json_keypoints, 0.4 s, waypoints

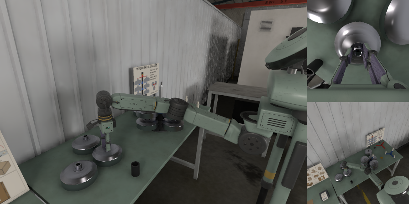R 835 293 74, 2 -1 -100, 86 -51 2, 28. Base. Camera 265 798 568, 49 -81 -33, -85 -52 2
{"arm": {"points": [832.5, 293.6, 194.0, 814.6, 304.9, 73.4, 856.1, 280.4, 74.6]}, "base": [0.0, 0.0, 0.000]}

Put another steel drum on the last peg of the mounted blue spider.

{"arm": {"points": [764.4, 333.0, 214.9, 792.1, 317.7, 97.8, 820.0, 301.5, 111.8]}, "base": [0.0, 0.1, 0.000]}
